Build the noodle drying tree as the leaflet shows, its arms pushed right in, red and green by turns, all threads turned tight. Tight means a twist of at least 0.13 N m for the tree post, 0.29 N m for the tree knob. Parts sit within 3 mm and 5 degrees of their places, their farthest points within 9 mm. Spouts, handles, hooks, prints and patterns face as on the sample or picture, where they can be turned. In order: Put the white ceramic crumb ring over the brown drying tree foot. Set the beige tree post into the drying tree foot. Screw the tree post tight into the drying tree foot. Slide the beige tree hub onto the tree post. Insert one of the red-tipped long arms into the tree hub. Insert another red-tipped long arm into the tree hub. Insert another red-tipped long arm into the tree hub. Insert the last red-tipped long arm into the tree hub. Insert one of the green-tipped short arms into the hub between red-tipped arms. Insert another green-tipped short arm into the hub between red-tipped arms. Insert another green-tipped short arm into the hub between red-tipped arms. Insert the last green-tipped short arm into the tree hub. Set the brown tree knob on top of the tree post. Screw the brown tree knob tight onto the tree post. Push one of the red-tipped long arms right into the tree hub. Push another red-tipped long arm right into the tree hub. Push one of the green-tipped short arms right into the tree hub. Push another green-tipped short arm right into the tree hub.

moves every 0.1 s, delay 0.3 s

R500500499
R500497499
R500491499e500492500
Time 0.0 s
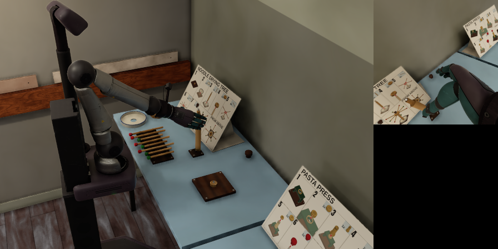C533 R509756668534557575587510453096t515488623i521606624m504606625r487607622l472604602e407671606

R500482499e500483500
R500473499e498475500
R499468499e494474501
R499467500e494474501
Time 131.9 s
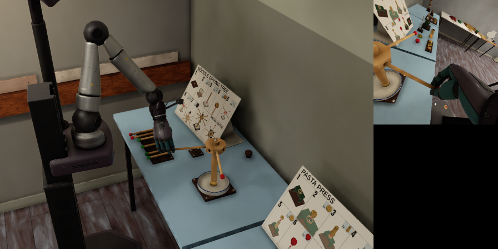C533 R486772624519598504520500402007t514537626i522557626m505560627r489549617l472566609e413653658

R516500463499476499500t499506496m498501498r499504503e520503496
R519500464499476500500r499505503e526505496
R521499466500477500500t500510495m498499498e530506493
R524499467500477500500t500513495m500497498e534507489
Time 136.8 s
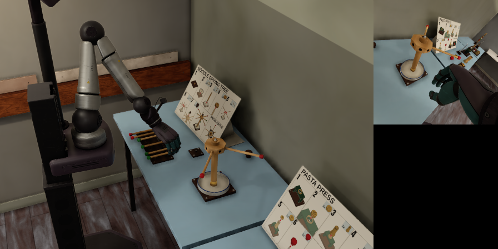C533 R484777638512599511578497437018t515530624i521563625m504563626r488564621l472566609e404659673

R467527555499509500500e470517517
R467526556500509500500e475515513
R467525556499509501500e478515513
R466524557500509501500e481516513
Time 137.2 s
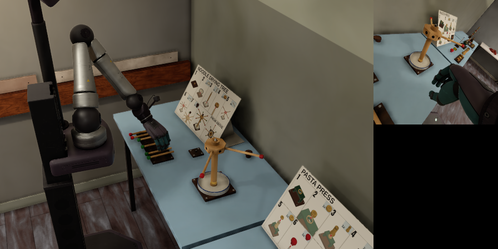C533 R472786657514599508570496429018t515530624i521563625m504563626r488564621l472566609e391668683

R466523557499509501500e484517514
R465523557499509501500
R466522557499509501500
R466522557500509501500
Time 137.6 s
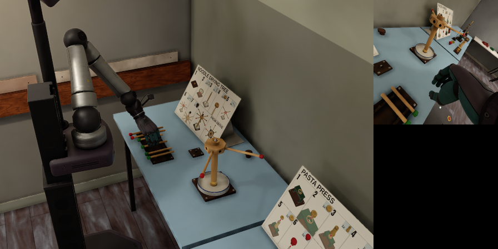C533 R461794676515599506562495422018t515530624i521563625m504563626r488564621l472566609e383673688

R466521558500509500500
R466520558500509500500
R466520558499509500500
R466520557499510501500
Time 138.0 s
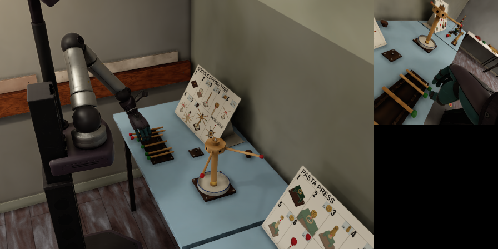C533 R449802696515599503553494415018t515530624i521563625m504563626r488564621l472566609e379681694

R467521557499510501500
R471522549500508501500
R480525533500505500500
R489523517
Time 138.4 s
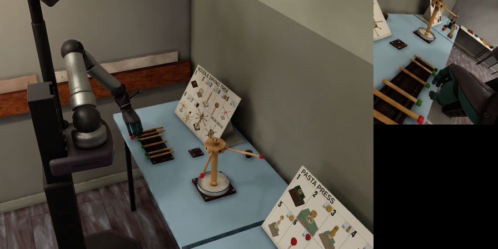C533 R439808714515599500544493410018t515530624i521563625m504563626r488564621l472566609e376689699

R496515506
hold
R500501500501500501500
hold
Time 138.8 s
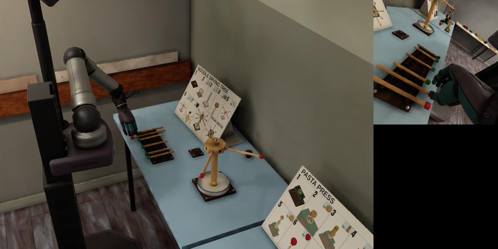C533 R432816725516599498538492408018t515530624i521563625m504563626r488564621l472566609e376700704

hold
hold
hold
hold
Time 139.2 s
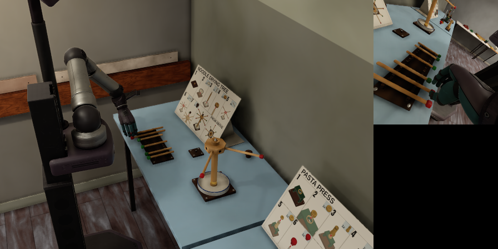C533 R432817725515599499538493408018t515530624i521563625m504563626r488564621l472566609e377702705

R501499499
hold
hold
Ri500496501
hold
Ri500497500
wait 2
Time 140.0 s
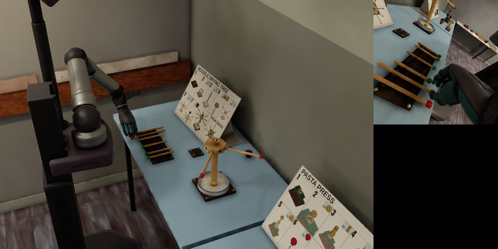C533 R433817725515599499538493408018t515530624i521563625m504563626r488564621l472566609e377701705

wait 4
R501508499
R501516499
R501521499500501500500
R501519499
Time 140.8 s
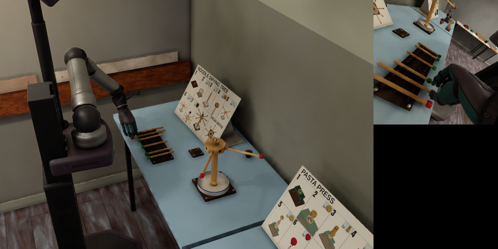C533 R433817725515599499538493408016t515530624i521560625m504563626r488564621l472566609e377701705

R501512499
hold
hold
hold
